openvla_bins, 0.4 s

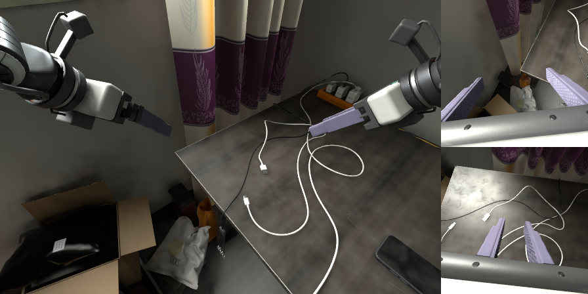R 230 -46 457, -35 22 91, 82 -40 41, 39. L -179 -52 448, 21 17 96, 94 24 -25, 128. Base. Head 5 44. Camera 435, 0 -72 -69

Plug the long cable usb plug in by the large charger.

128 128 128 128 128 128 79 128 128 128 128 128 128 255 130 128 123 128 128
